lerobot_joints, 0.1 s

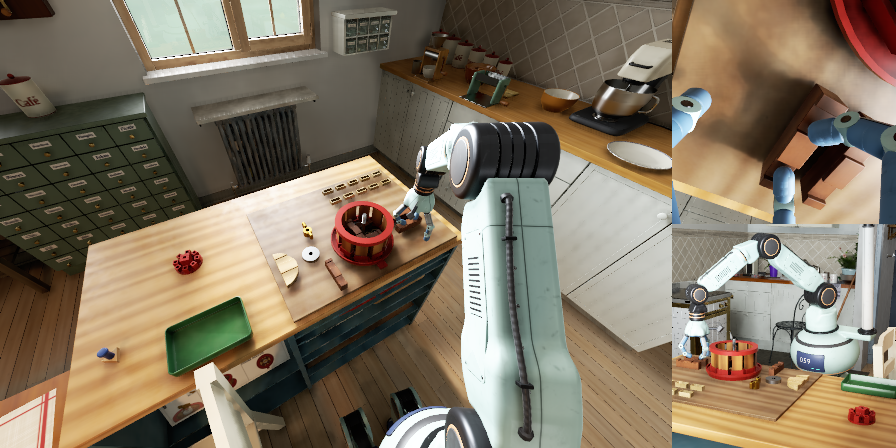R joints 26 41 79 5 52 -38, 513 -256 37, 0 0 -100, 98 17 0, 70, tips 0 -71 147, 25 14 135, -25 14 135. Torso joints 237. Base. Camera 50 184 664, 64 -22 -73, -33 -94 0
{"j1.pos": 25.6, "j2.pos": 40.8, "j3.pos": 79.1, "j4.pos": 5.1, "j5.pos": 51.5, "j6.pos": -38.5, "grip.pos": 49, "thumb_x.pos": 0.0, "thumb_y.pos": -70.7, "thumb_z.pos": 146.6, "index_x.pos": 24.9, "index_y.pos": 14.5, "index_z.pos": 134.9, "middle_x.pos": -25.0, "middle_y.pos": 14.3, "middle_z.pos": 135.1, "t1.pos": 236.5, "forward.pos": 0.0, "left.pos": 0.0, "turn_left.pos": 0.0}

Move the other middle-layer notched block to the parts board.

{"j1.pos": 25.6, "j2.pos": 39.8, "j3.pos": 78.9, "j4.pos": 5.1, "j5.pos": 52.7, "j6.pos": -38.4, "grip.pos": 50, "thumb_x.pos": 0.0, "thumb_y.pos": -70.6, "thumb_z.pos": 146.6, "index_x.pos": 25.9, "index_y.pos": 14.4, "index_z.pos": 135.9, "middle_x.pos": -26.0, "middle_y.pos": 15.3, "middle_z.pos": 136.1, "t1.pos": 236.6, "forward.pos": 0.0, "left.pos": -0.1, "turn_left.pos": 0.0}
